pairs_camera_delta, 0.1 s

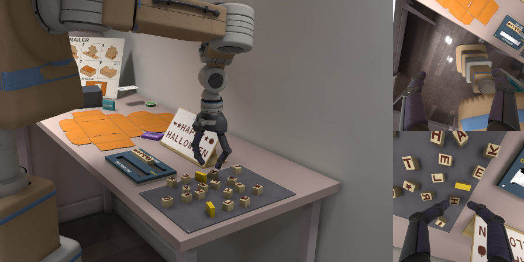R 37 86 1205, -2 95 32, -84 -19 51, 35, tips 0 -26 146, 0 25 147. L -520 -275 1251, -1 95 32, 90 15 -41, 126, tips 0 75 146, 0 -74 147. Base. Camera 515, 1 -95 -32

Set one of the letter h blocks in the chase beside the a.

R: position x=+10 y=+8 z=-2 rotation rx=-0.1 ry=+3.7 rz=+0.9 thumb thumb_x=+0 thumb_y=+0 thumb_z=+0 index index_x=+0 index_y=+0 index_z=+0 | L: position x=+0 y=+0 z=+0 | base forward=+0 left=+0 turn_left=+0.0
